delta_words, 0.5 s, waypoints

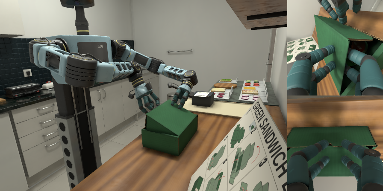R 28 279 778, 42 86 -28, 55 0 84, 23, tips 19 -20 131, 19 20 131, -19 20 131, -19 -20 131. L 136 267 785, -50 45 -74, -11 81 57, 2, tips 19 11 129, 19 -7 128, -19 -5 128, -19 12 129. Base. Camera 1247, -2 25 97, 100 6 0

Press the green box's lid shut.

R right 53 up 67 near 46 tipaway 2 tipleft 3 close 1i500500500m500500500r500500500 L left 1 down 2 tipright 1 close 2t500479487i500531478m500533474r500464473 B500500500
